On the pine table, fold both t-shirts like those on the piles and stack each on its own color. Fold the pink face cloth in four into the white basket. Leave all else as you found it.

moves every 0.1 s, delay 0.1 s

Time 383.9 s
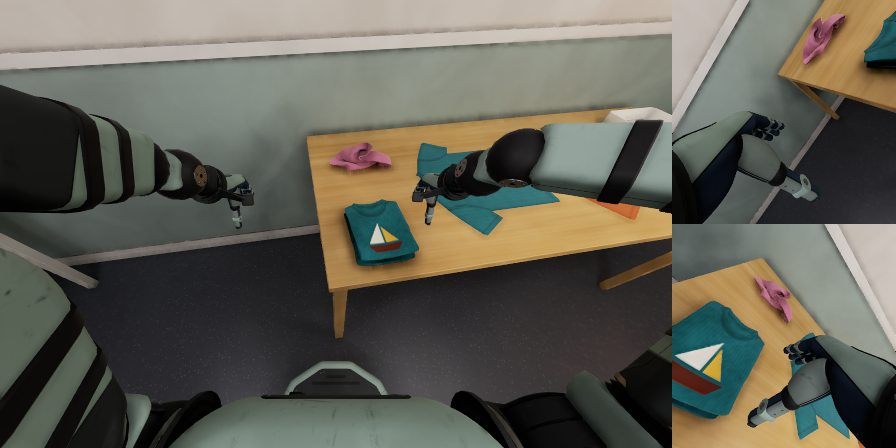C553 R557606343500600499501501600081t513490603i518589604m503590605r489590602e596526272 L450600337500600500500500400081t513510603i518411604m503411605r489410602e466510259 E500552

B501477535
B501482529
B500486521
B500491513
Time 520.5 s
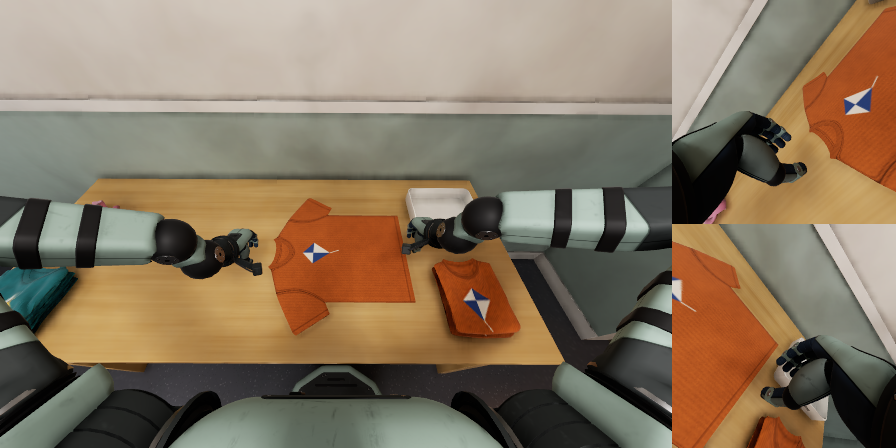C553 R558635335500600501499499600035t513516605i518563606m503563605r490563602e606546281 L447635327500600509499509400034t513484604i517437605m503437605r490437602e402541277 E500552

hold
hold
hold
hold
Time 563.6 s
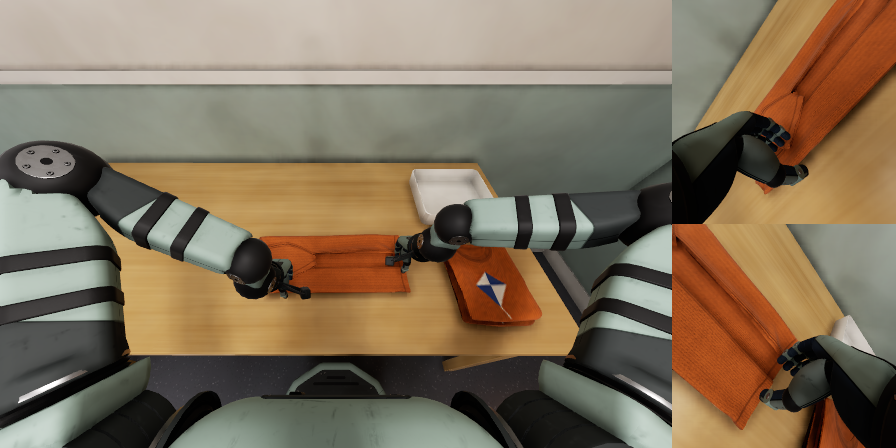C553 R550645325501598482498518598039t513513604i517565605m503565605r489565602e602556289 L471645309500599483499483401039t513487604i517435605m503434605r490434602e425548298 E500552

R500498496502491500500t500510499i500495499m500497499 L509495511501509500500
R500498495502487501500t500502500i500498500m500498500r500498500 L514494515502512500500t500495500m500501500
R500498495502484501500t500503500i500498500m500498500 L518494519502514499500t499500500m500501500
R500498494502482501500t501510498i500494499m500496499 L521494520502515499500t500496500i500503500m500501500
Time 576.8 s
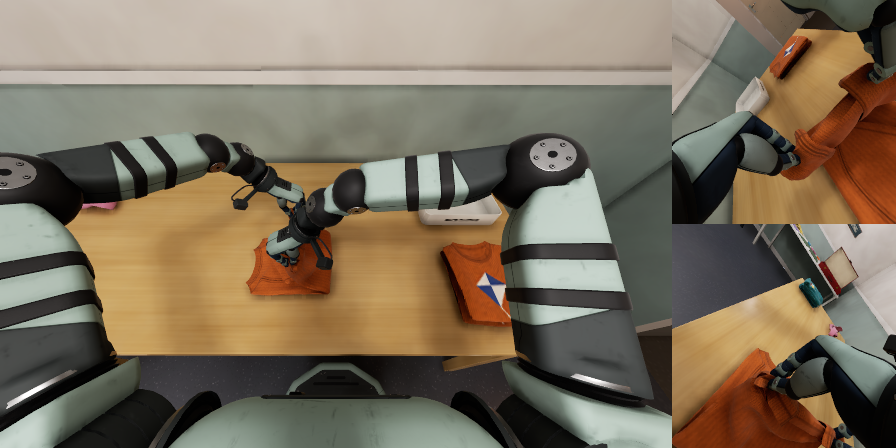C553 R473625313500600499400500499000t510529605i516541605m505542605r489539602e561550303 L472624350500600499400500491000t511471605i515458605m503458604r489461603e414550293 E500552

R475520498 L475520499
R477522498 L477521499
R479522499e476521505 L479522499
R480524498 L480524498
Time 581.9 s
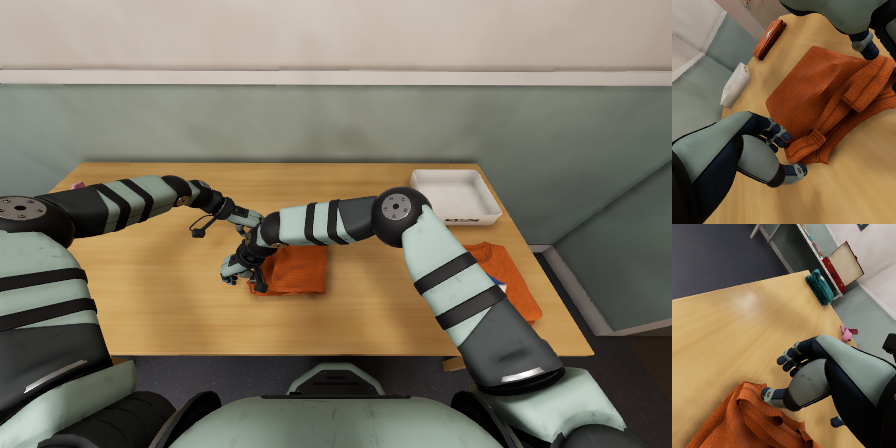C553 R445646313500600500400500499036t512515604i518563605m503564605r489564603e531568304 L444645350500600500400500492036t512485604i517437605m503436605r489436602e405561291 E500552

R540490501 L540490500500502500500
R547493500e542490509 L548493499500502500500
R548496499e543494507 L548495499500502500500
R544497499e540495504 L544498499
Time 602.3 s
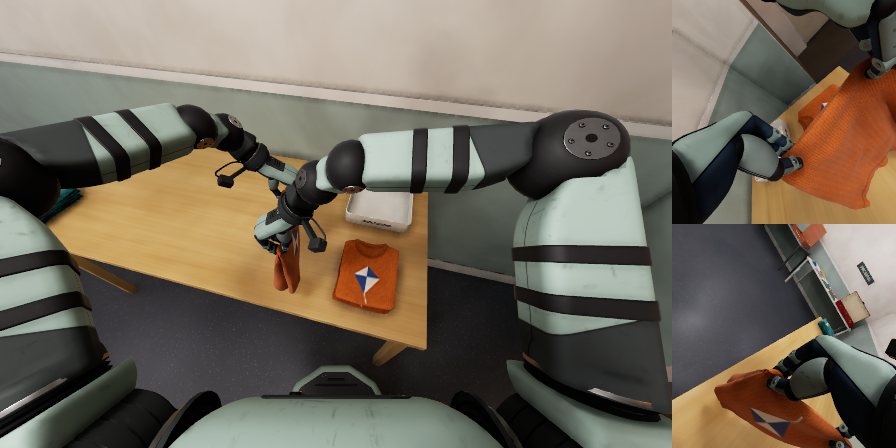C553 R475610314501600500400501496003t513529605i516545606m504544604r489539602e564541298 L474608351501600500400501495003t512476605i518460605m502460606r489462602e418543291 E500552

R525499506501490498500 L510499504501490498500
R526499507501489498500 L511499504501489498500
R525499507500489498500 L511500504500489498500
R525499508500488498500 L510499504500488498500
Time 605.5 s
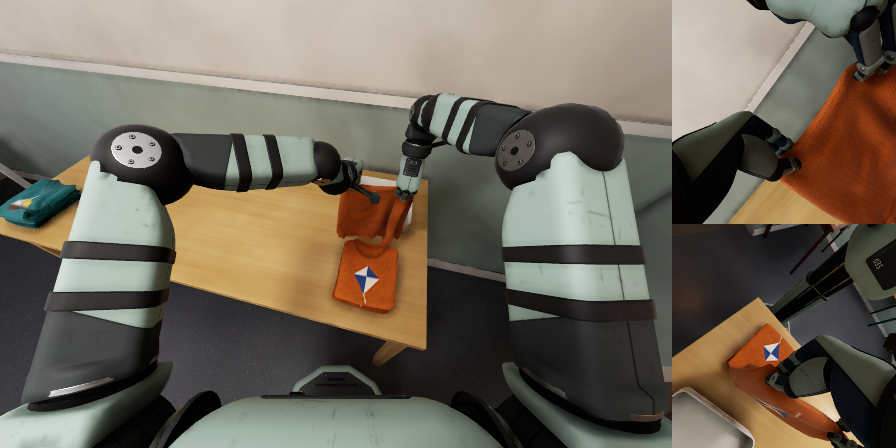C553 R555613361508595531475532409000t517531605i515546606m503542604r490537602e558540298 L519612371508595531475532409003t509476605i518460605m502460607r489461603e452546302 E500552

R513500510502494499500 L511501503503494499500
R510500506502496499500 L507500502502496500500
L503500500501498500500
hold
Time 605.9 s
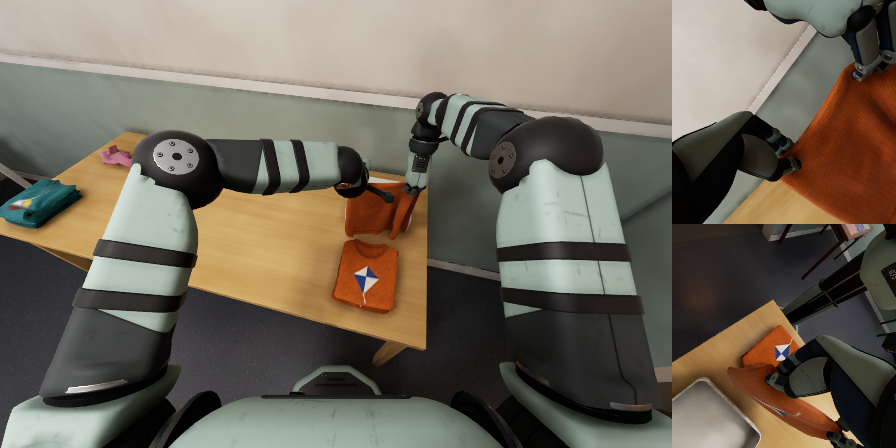C553 R558613364507594533480534408000t517531605i515546606m503542604r490537602e559543300 L522612372507594533480534408003t509475604i518460605m502460607r489461603e458548302 E500552

R499499498500500500500
hold
hold
hold
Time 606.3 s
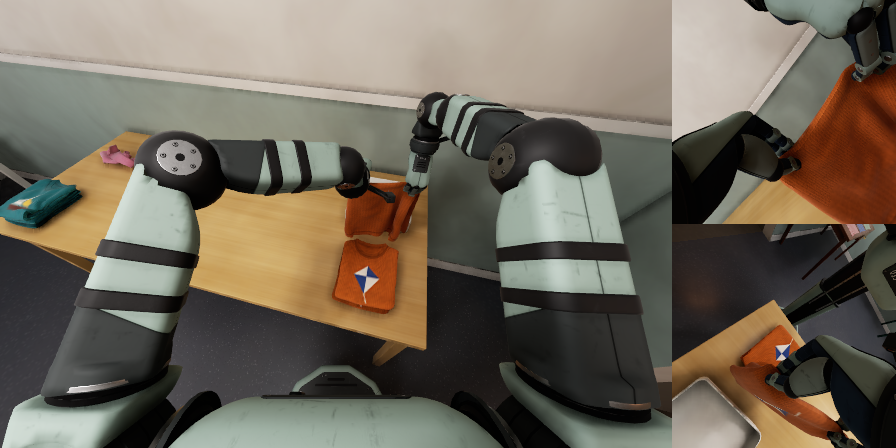C553 R558613364507594533480534408000t517531605i515546606m503542604r490537602e559543300 L522612372507594533480534408003t509475604i518460605m502460607r489461603e459548302 E500552

hold
R498499497 L497499498
L496499499
hold
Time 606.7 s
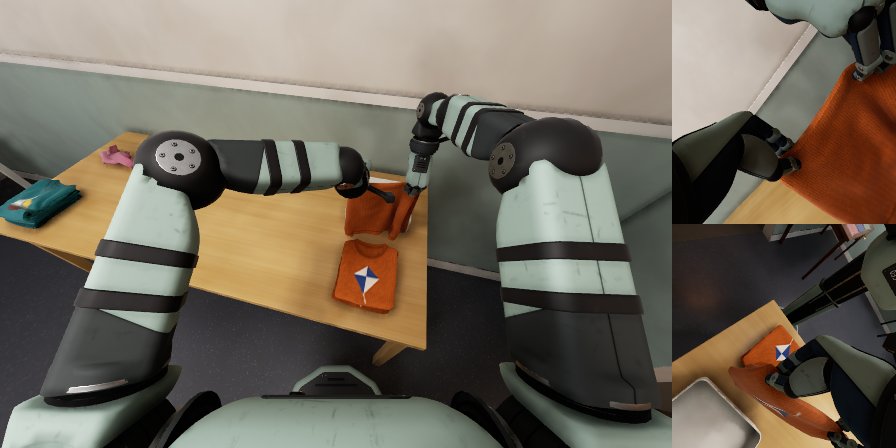C553 R558613364507594533480534408000t517531605i515546606m503542604r490537602e559543300 L521612372507594534480534408003t509475604i518460605m502460607r489461603e458548302 E500552

R498499498
hold
L499499498
hold
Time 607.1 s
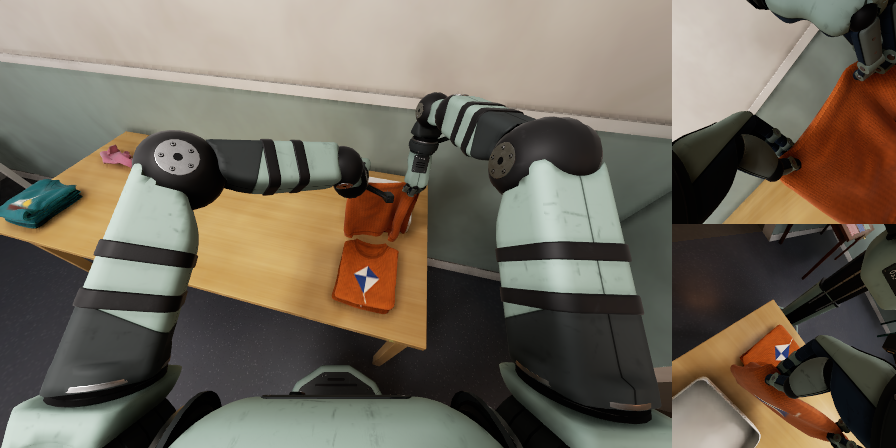C553 R558613364507594533480534408000t517531605i515546606m503542604r490537602e559543300 L521612372507594533480534408003t509475604i518460605m502460607r489461603e458548302 E500552

hold
hold
hold
hold
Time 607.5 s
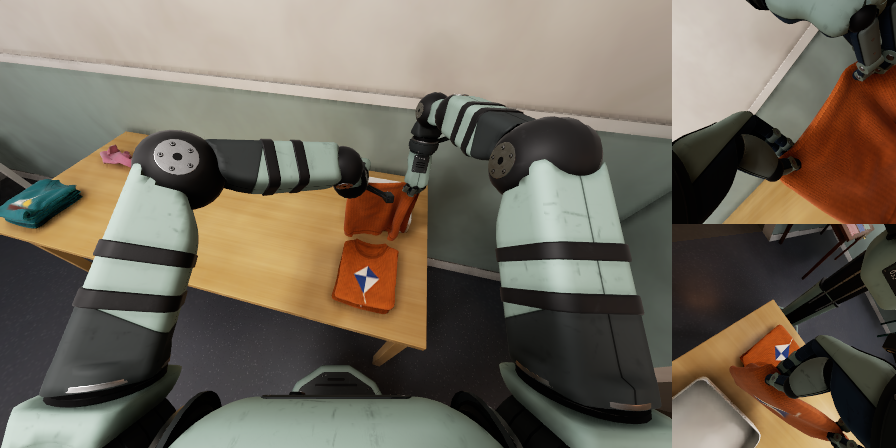C553 R558613364507594533480534408000t517531605i515546606m503542604r490537602e559543300 L521612372507594533480534408003t509475604i518460605m502460607r489461603e458548302 E500552

hold
hold
hold
hold
hold
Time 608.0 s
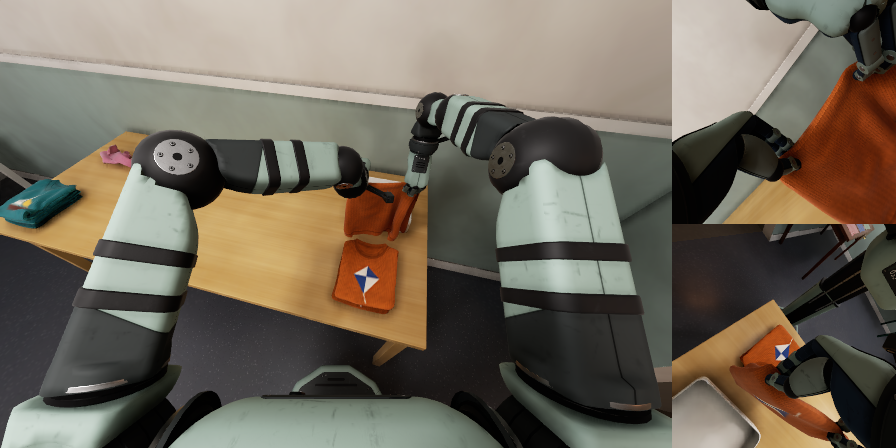C553 R558613364507594533480534408000t517531605i515546606m503542604r490537602e559543300 L521612372507594533480534408003t509475604i518460605m502460607r489461603e458548302 E500552

hold
R500502500 L499502501
R500505503 L499506503
R500510505 L499511504
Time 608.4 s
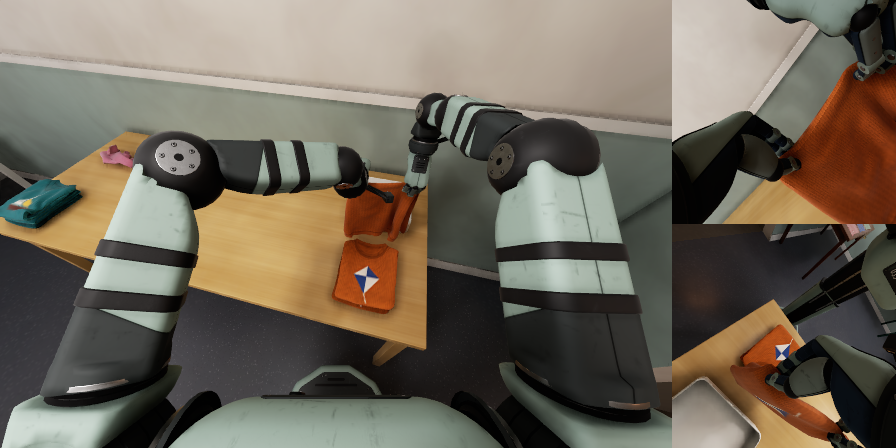C553 R558615365507594533480534408000t517531605i515546606m503542604r490537602e559545301 L521614373507594533480534408003t509475604i518460605m502460607r489461603e458549303 E500552

R500514505e503521510 L500514505
R500517503e504522510 L500516503
R500517500 L500516500e501515506
R499516496 L498516496
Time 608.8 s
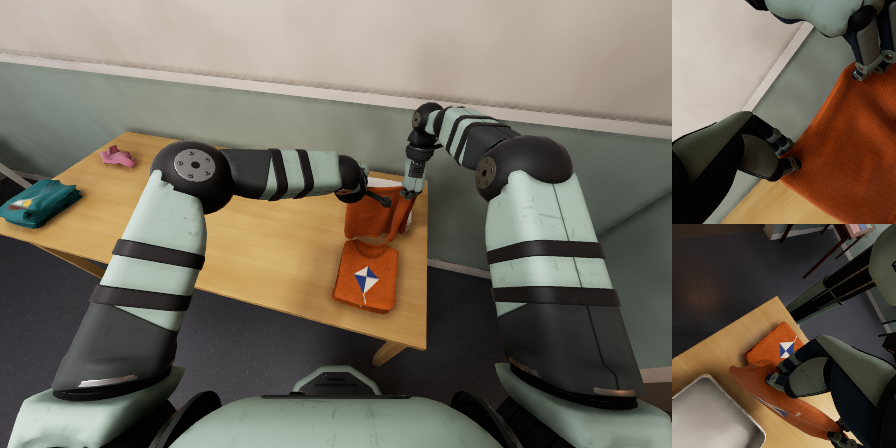C553 R558622367507594533480534408000t517531605i515546606m503542604r490537602e560551303 L522620374507594533480534408003t509475604i518460605m502460607r489461603e459553304 E500552

R497515491 L496515492500499499500
R496513486 L496514487
R496511483 L496512483500500500500
R496509481 L495509482
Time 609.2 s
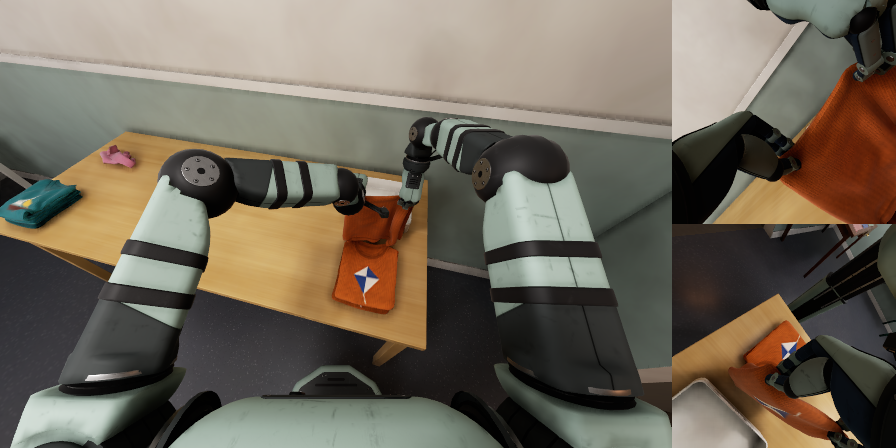C553 R557628362507594533480534408000t517531605i515546606m503542604r490537602e558549303 L520627369507594533480534408003t509475604i518460605m502460607r489461603e458556305 E500552

R496507481 L495506481
R495504480501500500500 L495504481
R495503479 L495503480
R495503479 L495502479
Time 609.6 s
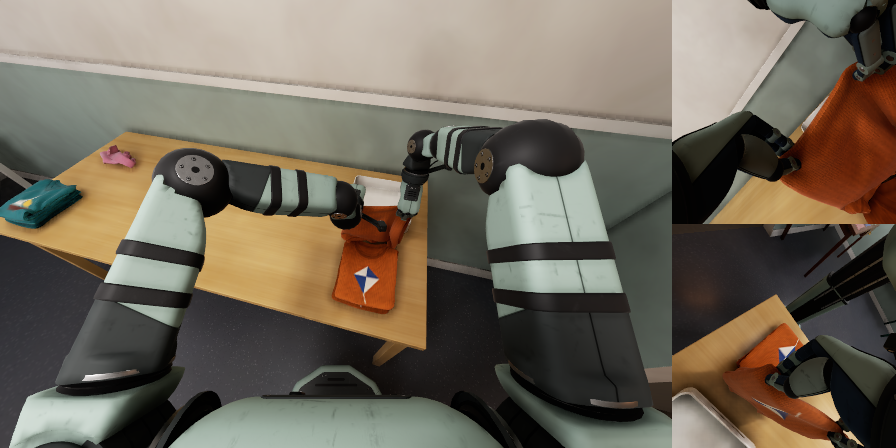C553 R555630355507594534480535408000t517531605i515546606m503542604r490537602e555542299 L519629363507594533480534408003t509475605i518460605m502460607r489461603e456555305 E500552

R495503479 L495502479
R496503479 L495503480
R496504479501500499500 L495504480
R495505480 L495505480499500500500
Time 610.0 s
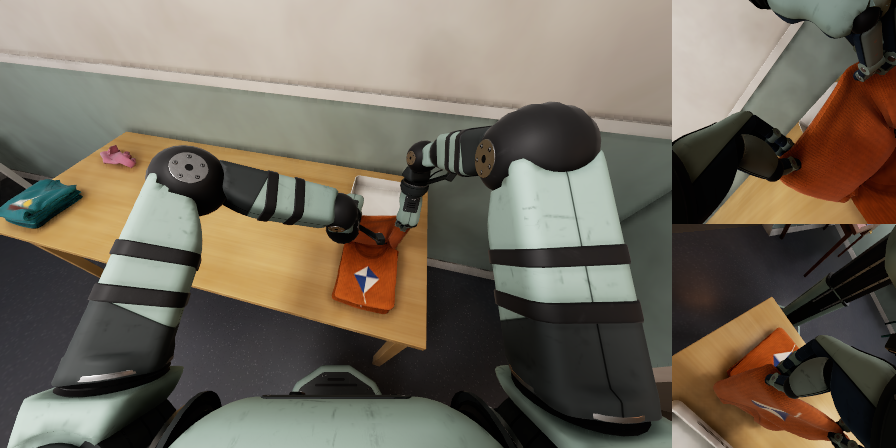C553 R553632346508593535481536409000t517531605i515546606m503542604r490537602e550537296 L517631354507594533480534408003t509475605i518460605m502460607r489461603e456554305 E500552

R495505480501500500500 L495506480
R496506480501501500500 L495506480499500500500
R496507481 L496507481
R496508481501500500500e495496496 L496507481499500501500e501506502
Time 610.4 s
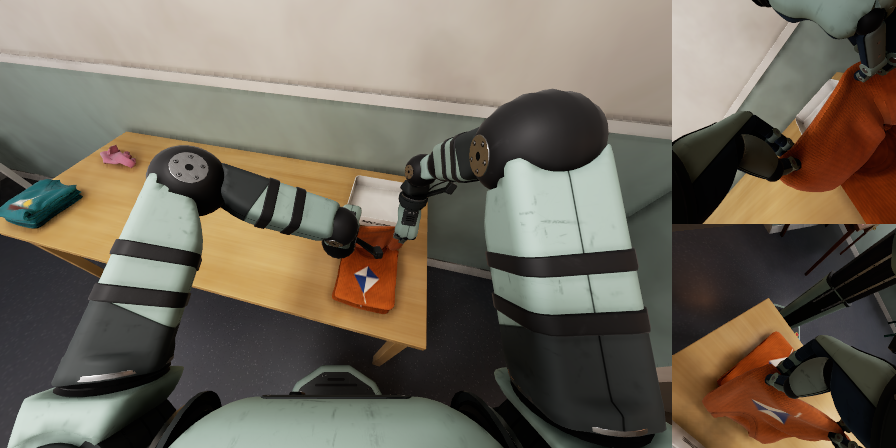C553 R552635339508593536480537409000t517531605i515546606m503542604r490537602e546534293 L515634346507594532480533408003t509476605i518460605m502460607r489461603e456555305 E500552

R496508481e496496496 L496508481498500501500
R496508481501500500500e497497496 L496508482
R496509482501500499500e496498497 L496509482499500500500
R496510483501500499500 L496510482
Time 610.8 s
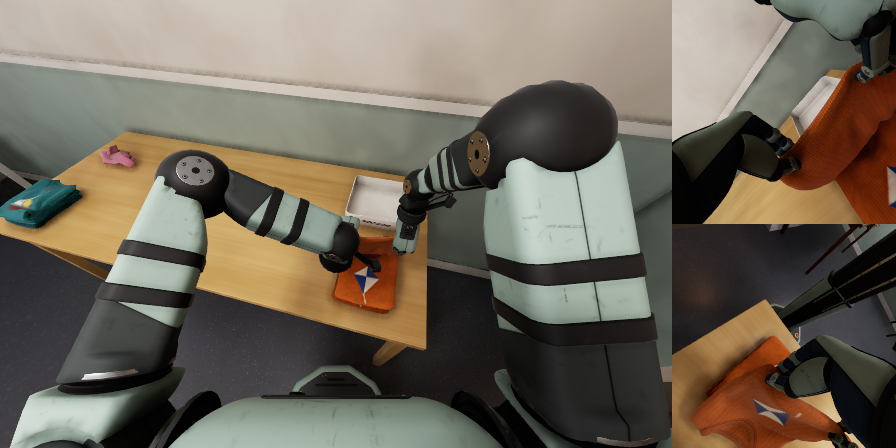C553 R550638332508592538480538410000t517531605i515546606m503542604r490537602e545531291 L514637340507595530480531407003t509476605i518460605m502460607r489461603e458557306 E500552

R496510483502500500500 L496510483499500500500
R496511484 L497511484498500500500
R497512484501500500500 L497512484498500501500e510502499
R497513484501500499500 L496513484498500501500e515498497
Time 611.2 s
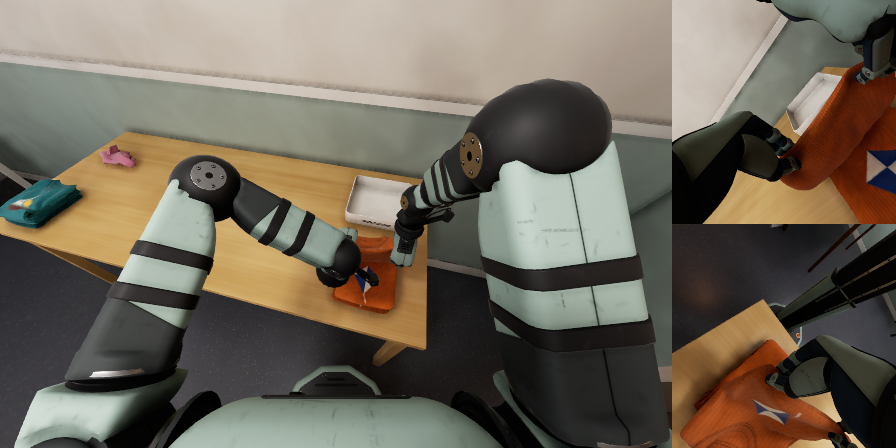C553 R549644325508592539481540411000t517531605i515546606m503542604r490537602e542531291 L513643333506596528480529406003t509476605i518460605m502460607r489461603e461558306 E500552

R497513485502500499500 L496513485e513501498
R497514485 L497514485498500500500e509507500
R497514485502500500500 L497515485
R496515486e501506505 L497515486498500501500
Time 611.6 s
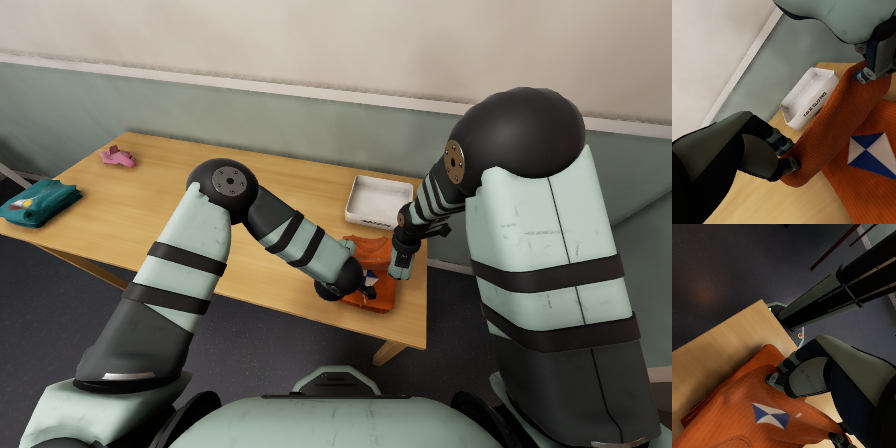C553 R548649320509591542481542411000t517531605i515546606m503542604r490537602e539533291 L511648328506596526480526406003t509476605i518460605m502460607r489461603e466560305 E500552

R496515487502500500500e506506507 L497514487498500501500
R497515487e504507507 L497515487
R498515487501501499500e500509507 L497515487498500500500
R498515488502500499500e502510508 L497515488498500500500
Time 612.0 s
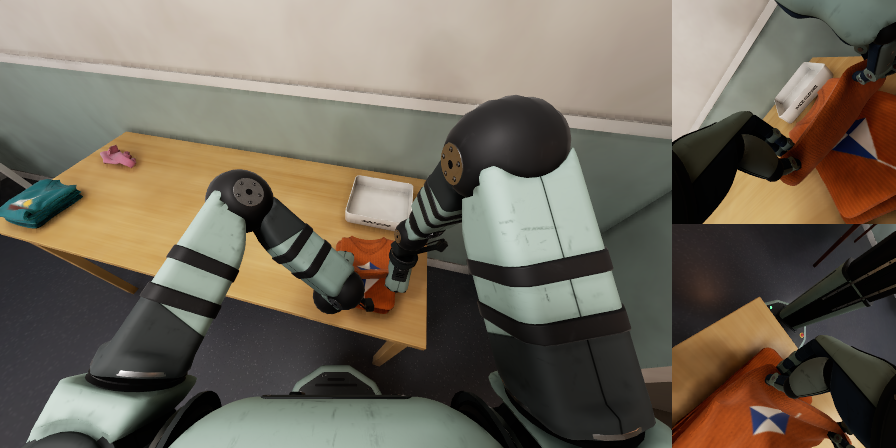C553 R547656315509590543481544412000t517531605i515546606m503542604r490537602e540536293 L510655323505597523480524405003t509476605i518460605m502460607r489461603e469565306 E500552

R497516489 L497516488498500500500
R497516489501500500500 L497516488498500501500
R498517489501501500500e502512508 L498516489498500501500
R497516489502500500500e508512509 L498516489498500500500
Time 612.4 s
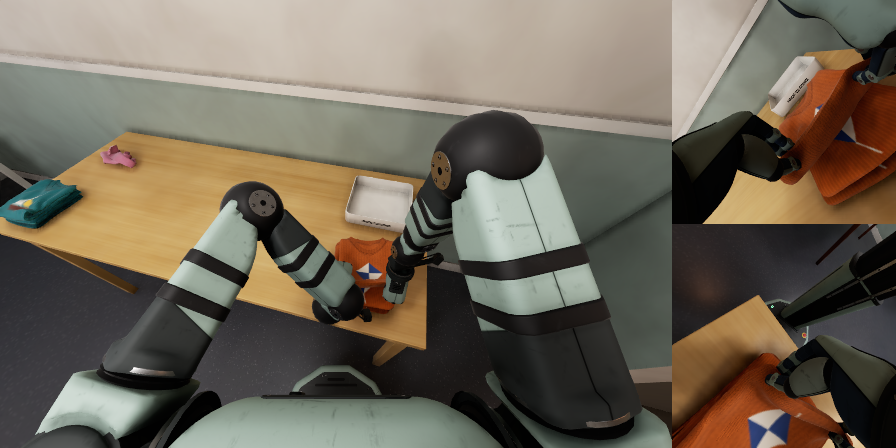C553 R546664311510589545481546413000t517531605i515546606m503542604r490537602e540540297 L509663319504598520479520404003t509476605i518460605m502460607r489461603e472571306 E500552

R497516488e506513509 L497516489498500500500
R498514489e501513507 L497514489498500501500
R498513490e498513506 L497513489
R498510492e498510505 L498510492499500500500
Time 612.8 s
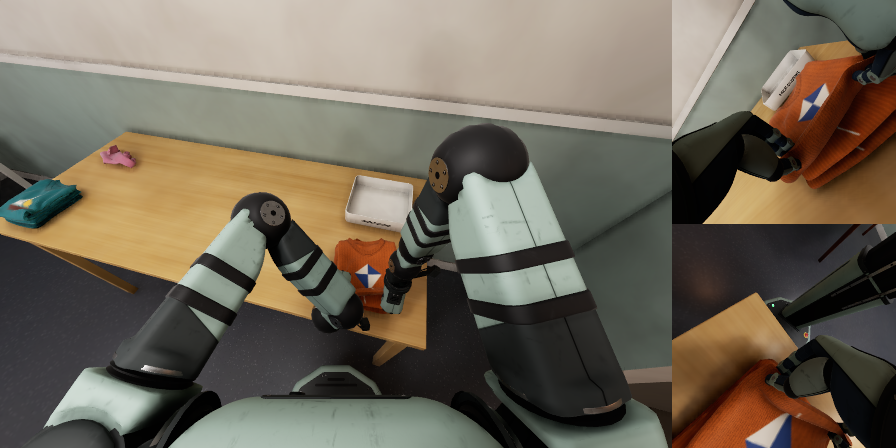C553 R545670307509588546482547414000t517531605i515546606m503542604r490537602e541545300 L508669315503598518479518404003t510476605i518460605m502460607r489461603e474576305 E500552

R498506495 L498507494499500500500
R499503497
L499500497
hold
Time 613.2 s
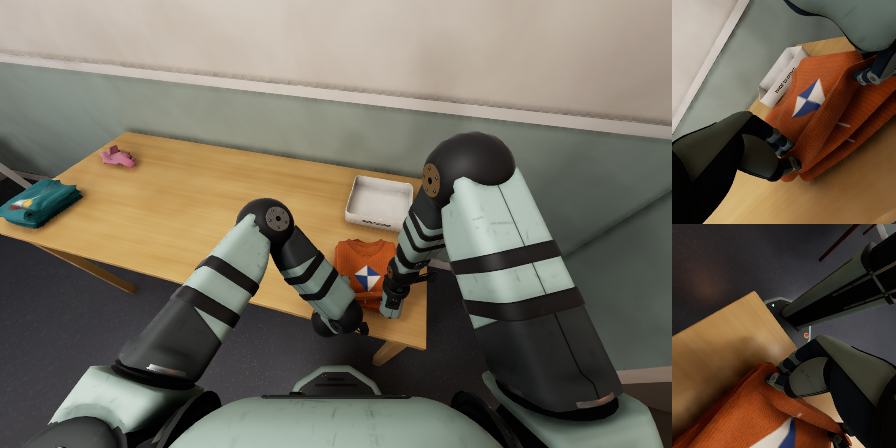C553 R545672306509588546482547414000t517531605i515546606m503542604r490537602e541547301 L508671314503598517479517404003t510476605i518460605m502460607r489461603e475578305 E500552

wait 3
R500499500
hold
R500500500
hold
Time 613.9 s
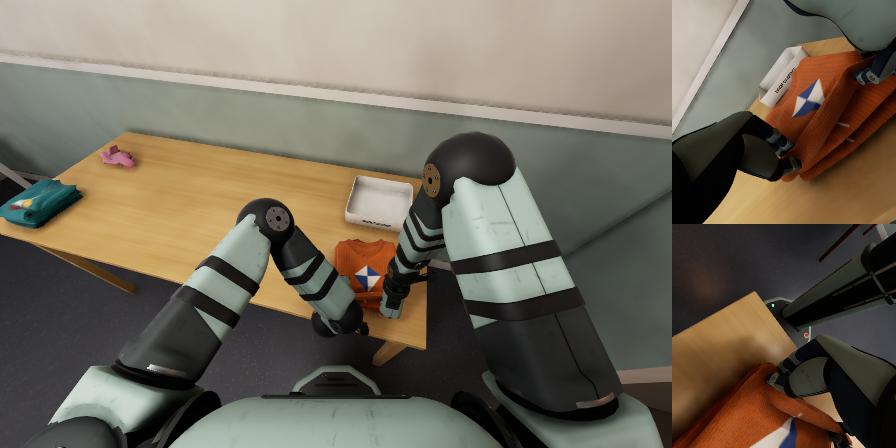C553 R545672306509588546482547414000t517531605i515546606m503542604r490537602e541547301 L508670314503598517479517404003t511476605i518460605m502460607r489461603e475578305 E500552

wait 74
R499497500500501500500 L500497500
R500494501 L500494501500501500500
R500490501500502499500 L501491503501502500500
R500487501500503499500 L501488505501502499500
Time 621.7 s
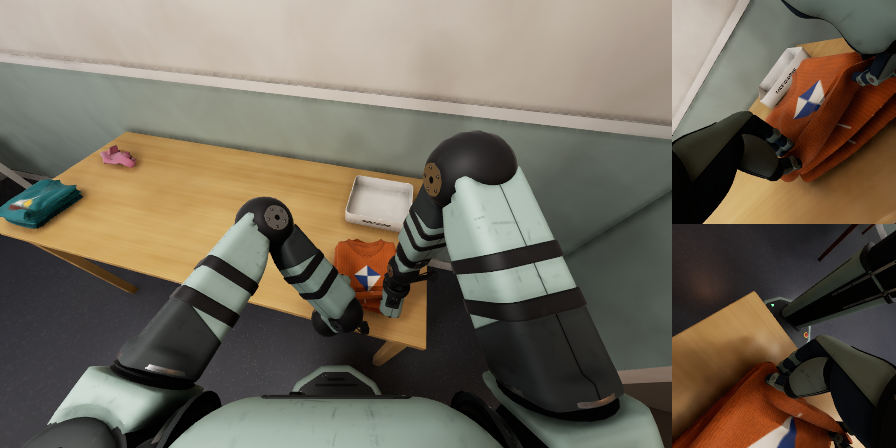C553 R545670307510588546481547414000t517531605i515546606m503542604r490537602e541545300 L508669315504598517478517404003t511476605i518460605m502460607r489461603e474576306 E500552

R499487501500503500500 L501488505501503499500
R499489501500503500500 L501489504502503500500
R499493499500504500500 L500493502502504500500
R499496498500505500500 L500496500501504499500
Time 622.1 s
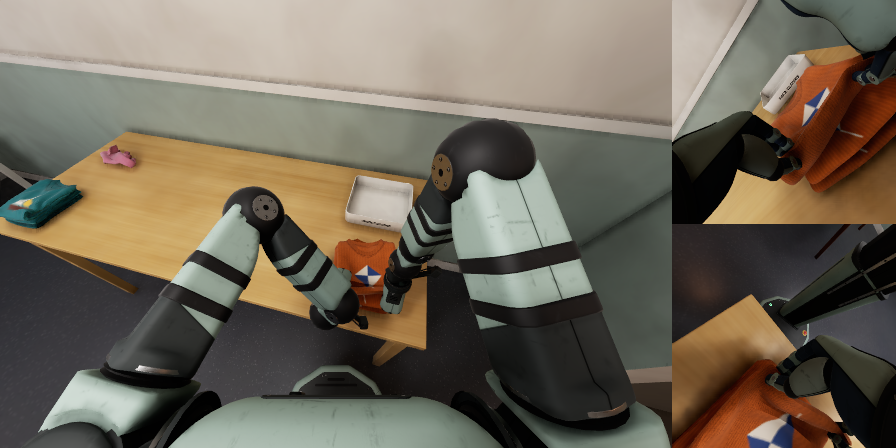C553 R545665307513588545476547415000t517531605i515546606m503542604r490537602e542542298 L509665317505598519474520406003t511475605i518460605m502460607r489461603e471572306 E500552

R498498495500505500500 L499498500500504500500
R497499493500505500500 L499499499500505500500
R497500491500504500500 L499499498500505500500
R497501492501503500500 L499500497500503500500
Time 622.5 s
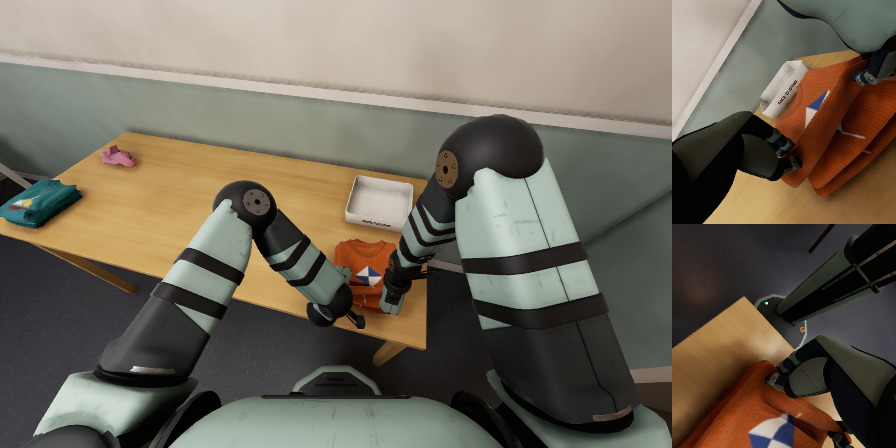C553 R544665305516589544470547417000t517531605i515546606m503542605r490537602e542541297 L509664318507598519468520407003t511475605i518460605m502460607r489461603e467569307 E500552

R498504492 L499504496499502500500e493502502
R498508493500501500500 L499508495e494507502
R498511495 L498511495499500500500
R499512496 L498512494
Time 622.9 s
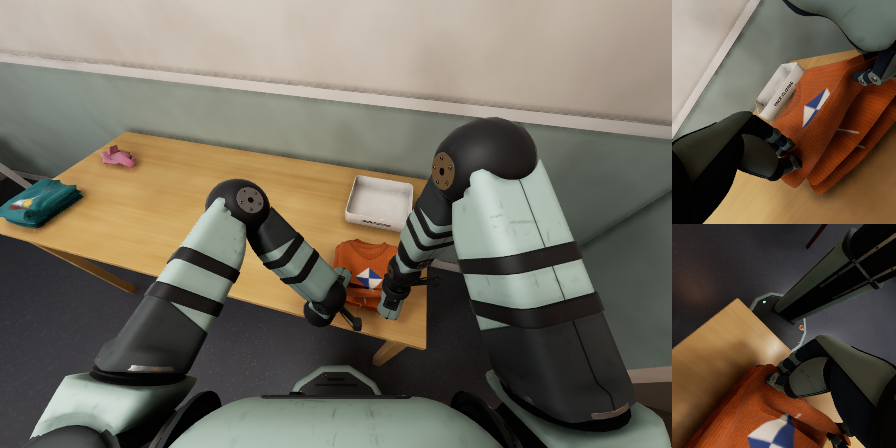C553 R543668303517588544469547417000t517531605i515546606m503542605r490537602e541544299 L509667317507598517466519408003t511475605i518460605m502460607r489462603e466571308 E500552

R499510496 L499510494499500500500
R499507497 L499506495
L499503496
hold
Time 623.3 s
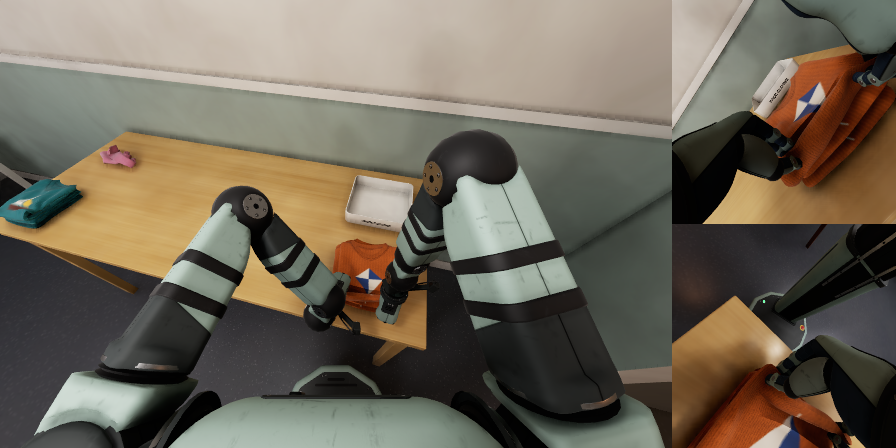C553 R543672302516588544469547417000t517531605i515546606m503542605r490537602e541547300 L508670315507598516466518408003t511476605i518460605m502460607r489462603e467574308 E500552

hold
R500500499
hold
hold
R500499499
L501499499
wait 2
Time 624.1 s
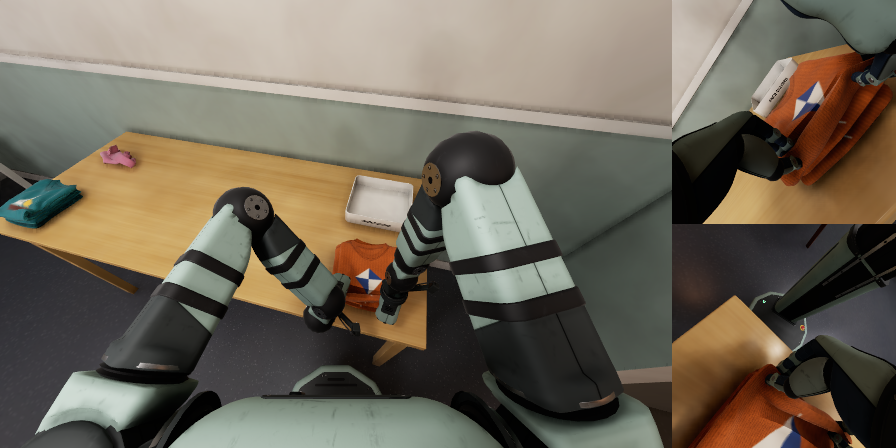C553 R543672302516588544469547417000t517531605i515546606m503542605r490537602e541547300 L509671315507598516466518408003t511476605i518460605m502460607r489462603e467574308 E500552

hold
Rt498521491i502485494m500497498r500501500 L499500498t504477492i498511495m502506496r500498500
Rt497507496i502497498m500507500r499508500 Lt502489497i499497500m501494499r500492500
Rt496491500i501512500m500514501r499521501 Lt502503499i500483501m500483499r499481500
R500500499t495486500i498518500m500517501r499523501 Lt501509500i501480501m499481500r500479500
